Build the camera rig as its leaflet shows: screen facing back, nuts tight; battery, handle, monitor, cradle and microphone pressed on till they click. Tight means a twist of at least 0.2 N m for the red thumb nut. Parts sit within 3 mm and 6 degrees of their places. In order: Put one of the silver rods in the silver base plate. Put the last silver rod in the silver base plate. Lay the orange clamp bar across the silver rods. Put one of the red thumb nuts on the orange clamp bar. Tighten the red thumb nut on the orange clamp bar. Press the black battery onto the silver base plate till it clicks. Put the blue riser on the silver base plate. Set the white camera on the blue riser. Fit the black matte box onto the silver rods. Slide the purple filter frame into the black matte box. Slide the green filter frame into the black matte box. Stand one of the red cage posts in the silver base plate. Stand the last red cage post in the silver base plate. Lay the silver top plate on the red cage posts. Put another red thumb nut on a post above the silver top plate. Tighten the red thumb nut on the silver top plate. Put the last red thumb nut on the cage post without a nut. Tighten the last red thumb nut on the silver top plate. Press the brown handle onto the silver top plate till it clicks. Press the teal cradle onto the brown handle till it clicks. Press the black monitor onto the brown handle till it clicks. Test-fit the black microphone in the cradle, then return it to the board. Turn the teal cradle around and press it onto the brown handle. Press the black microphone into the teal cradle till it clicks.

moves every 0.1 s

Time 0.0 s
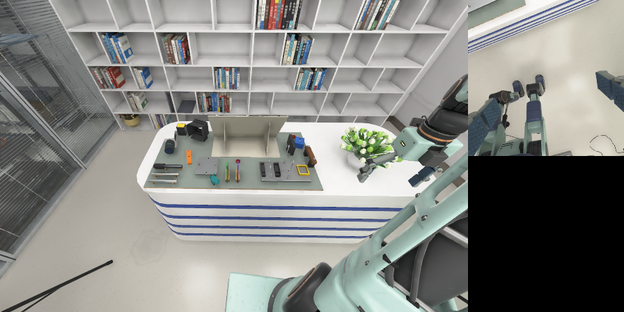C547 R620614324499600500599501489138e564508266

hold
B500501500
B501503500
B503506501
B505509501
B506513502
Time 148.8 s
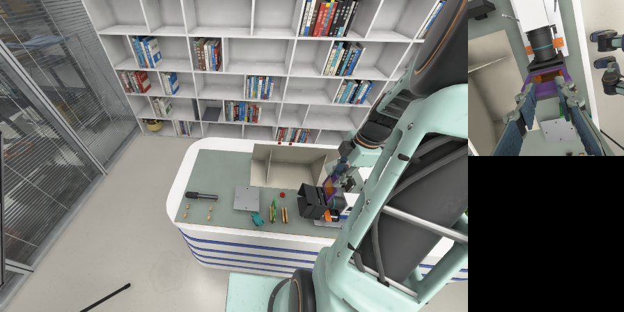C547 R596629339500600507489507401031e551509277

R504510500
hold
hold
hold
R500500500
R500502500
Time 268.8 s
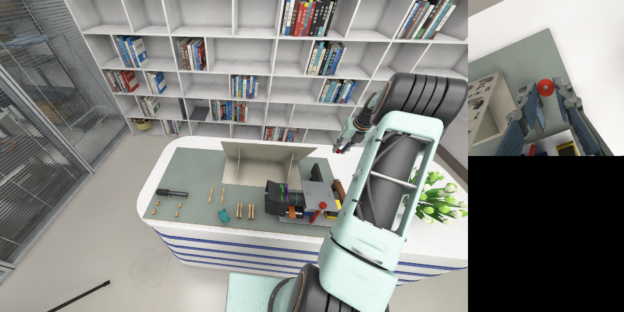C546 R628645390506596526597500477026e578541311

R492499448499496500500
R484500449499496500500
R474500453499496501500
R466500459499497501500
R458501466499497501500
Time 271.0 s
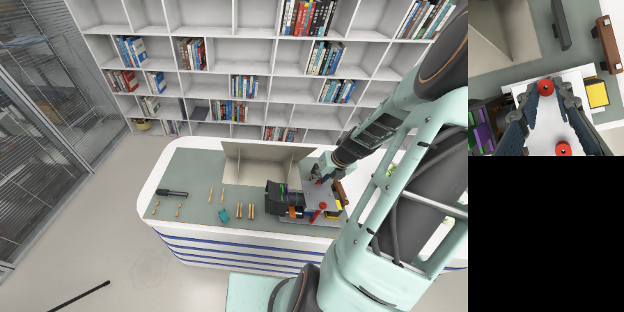C546 R593652353503597525599500489026e564516287

R500504500
hold
R500500500
hold
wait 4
R500500500500500500515
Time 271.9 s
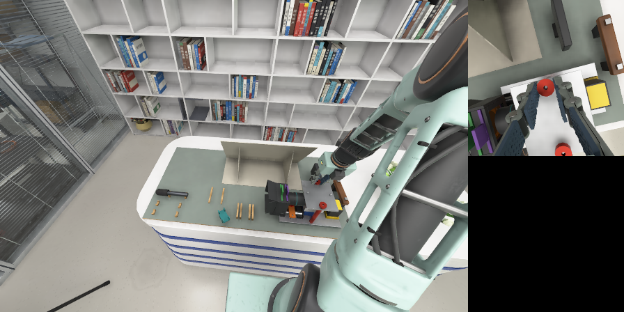C547 R593652353502597525599500489026e565516287

R500500500500500500509
hold
hold
R500500500499500500500
R500501501492500501500
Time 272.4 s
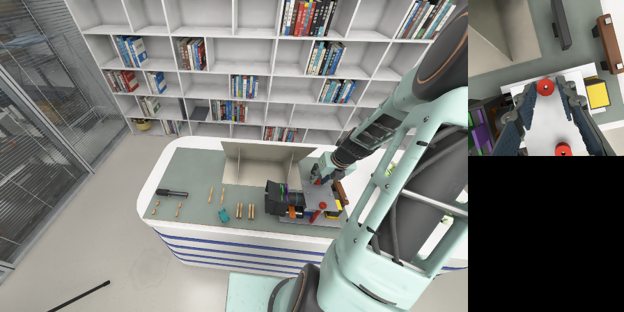C546 R592652353502597524599501489035e565516288

R500501502485500501500
R500501504483500501500
R500501503484495501500
R501501502490477499500
R501501501497458499500
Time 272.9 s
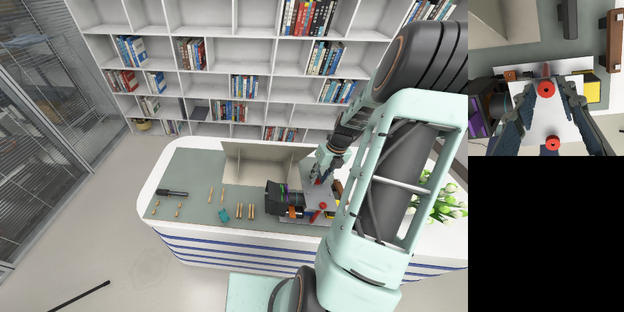C547 R592653354500600499599500513035e562523299

R500499499500450500500
R500499500500448500500
R500500500500448500500
R500501500500449500500
R500500500500449500500
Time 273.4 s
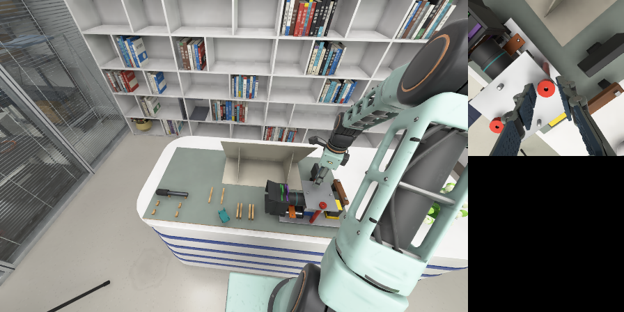C546 R593653354500600500544500590035e570523295

R500500500500448501500
R500500500500448501500
R500500500500449500500
R499500500500449500500
R500500500500453500500
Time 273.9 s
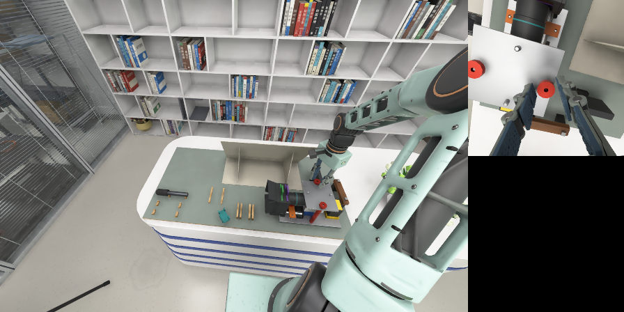C547 R592653354500600499450500587035e578524291

R501500500500473500500
hold
hold
R500500500500500500477
hold
hold
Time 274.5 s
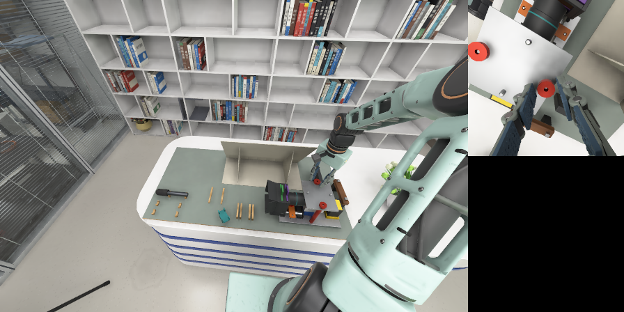C547 R592653354500600499437500578035e580525290

hold
hold
hold
hold
hold
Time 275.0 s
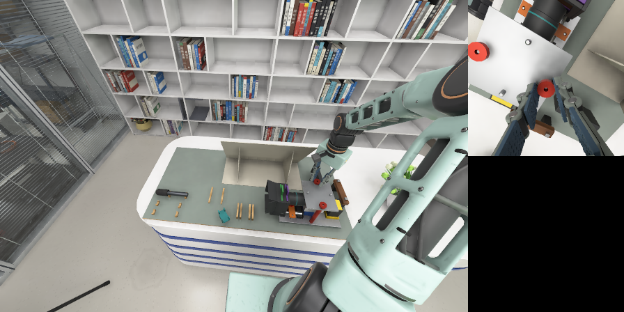C547 R592653354500600499437500578026e580525290

R500500500500505500500
R500500500500525500500
R500501500500544500500
R500501500500552500500
R500501500500554500500
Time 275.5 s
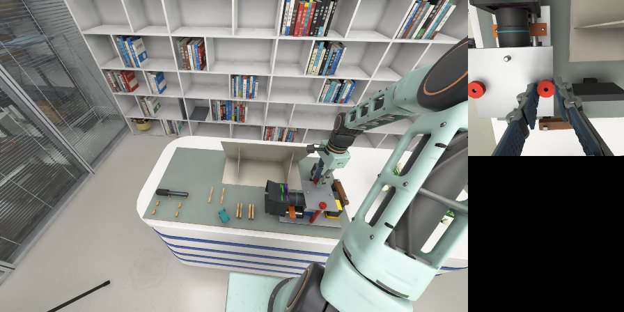C546 R593653355500600499499501600026e576524293

R500501500500554500500
R500501500500552500500
R500501500500554499500
R500501499500554499500
R500500499500554500500
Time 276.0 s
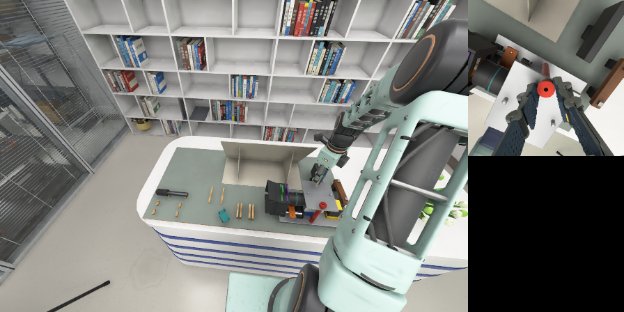C547 R593653355500600500584500554026e568523296

R500500499500552500500
R500500499500552499500
R500500499500553500500
R500500499500553500500
R500500499499553500500
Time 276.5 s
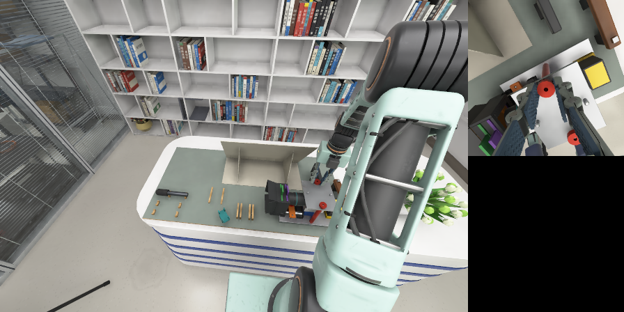C547 R593653355500600500591500458026e560523300

R499500499499553500500
R499500499500554500500
R499500499500553500500
R499500499500553500500
R499500499500552500500e482505510
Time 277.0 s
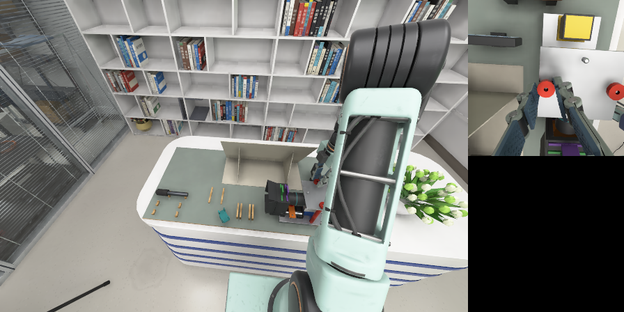C547 R593653355500600500512500401026e552524304

R499500500500552500500
R499500500500554500500
R499500500500553500500
R499500500500553500500
R499500500500553500500
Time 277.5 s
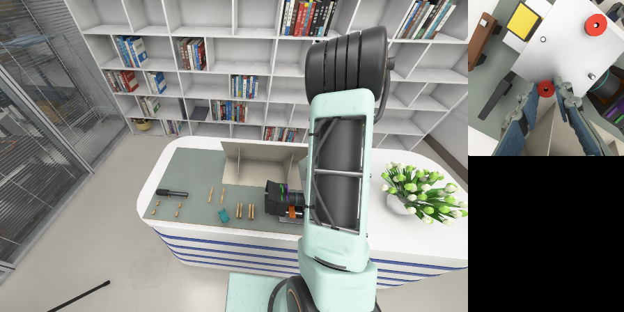C547 R593653355499600501422500437026e543527309

R499500500500554500500
R499500500500553500500
R499500500500554500500
R499500500500549500500
R499500500500528500500
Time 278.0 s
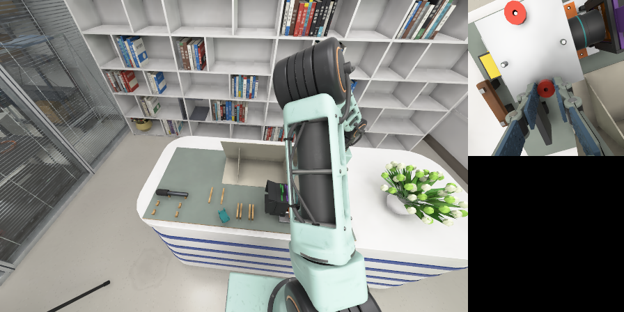C547 R593653355500600501403500526026e534532313

R499500500500509500500
hold
hold
R499500500500500500514
R499500500500500500509
hold
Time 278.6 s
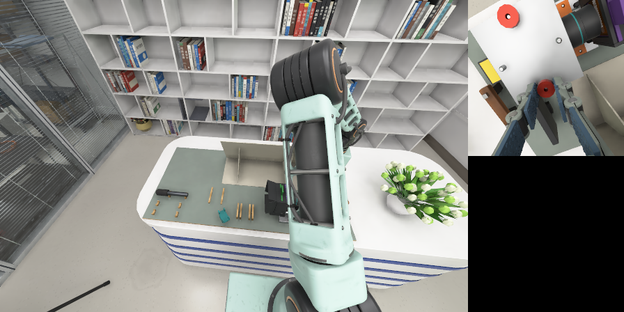C547 R593653355500600501404500530026e533533314

hold
hold
hold
R501500500499494500500
R501500500499475500500
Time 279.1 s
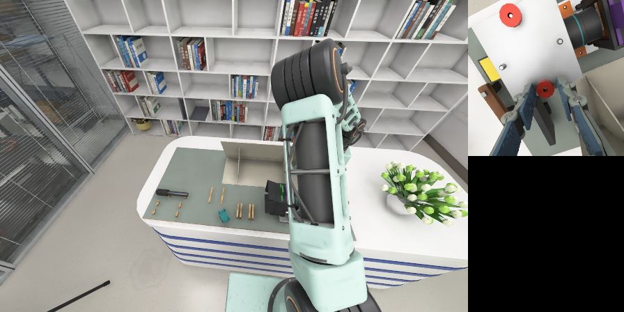C547 R593653355500600500402500521035e533532314

R501501500500457500500
R500500500500450500500
R500499500500449500500
R500499500500448501500
R501500499500448501500
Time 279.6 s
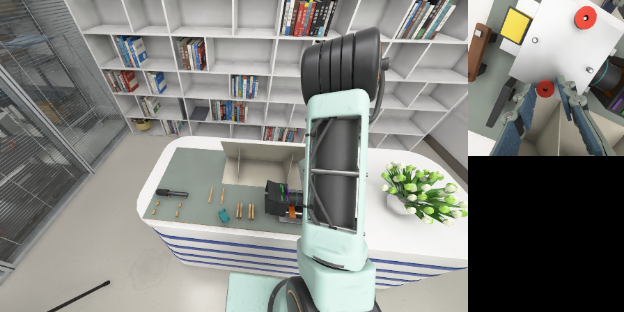C546 R593653355499600500426499432035e542528309

R500500500500448500500
R500500500500449500500
R500500500500448500500
R500500500500449500500
R499500500500449500500
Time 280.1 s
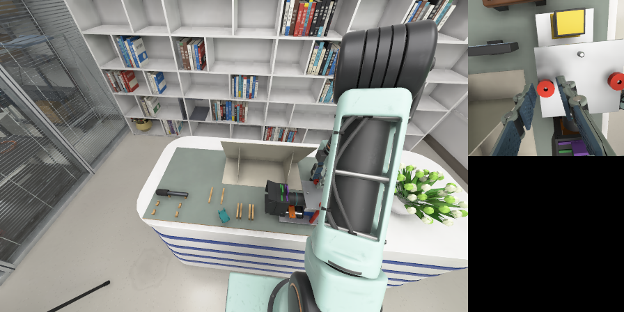C547 R592653355500600500516500401035e550524305

R500500500500449500500
R501500500500449500500
R500500500500449500500
R500500500499448500500
R500500500499448500500
